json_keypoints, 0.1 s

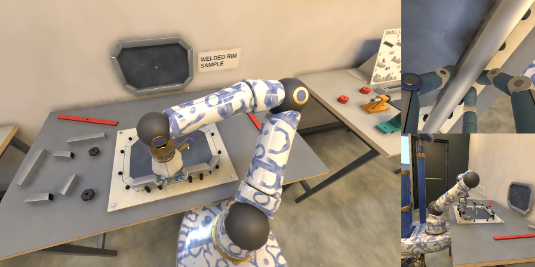R 257 173 64, 4 -1 -100, -100 -1 -4, 24, tips 0 -25 147, 13 11 145, -13 11 145. Base. Camera 15 133 562, 62 -15 -77, -24 -97 0
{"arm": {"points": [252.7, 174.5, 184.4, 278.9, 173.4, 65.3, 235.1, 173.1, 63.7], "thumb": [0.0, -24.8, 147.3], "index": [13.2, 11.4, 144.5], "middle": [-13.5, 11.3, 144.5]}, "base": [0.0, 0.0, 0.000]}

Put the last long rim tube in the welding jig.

{"arm": {"points": [252.1, 174.8, 180.1, 270.9, 173.8, 60.7, 242.0, 173.6, 59.7], "thumb": [0.0, -13.2, 142.9], "index": [10.1, 5.3, 142.4], "middle": [-10.3, 4.8, 141.9]}, "base": [0.2, -0.2, 0.000]}
